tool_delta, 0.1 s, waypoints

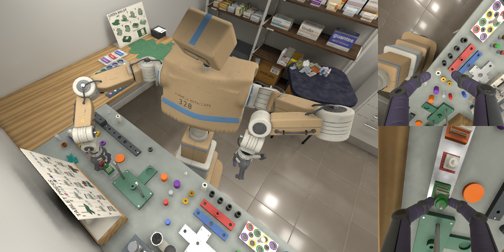R -429 1001 467, 0 100 1, 44 -1 90, 21, tips 0 -19 146, 0 19 146. L 240 780 352, 0 100 -1, 4 -1 -100, 37, tips 0 27 146, 0 -27 147. Base. Camera 1081, 3 80 60, 100 -4 0

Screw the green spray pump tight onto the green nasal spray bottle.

R500500500500500552485t500519491i500472487 L499500499500500500499t500499500i500500500 B501501500
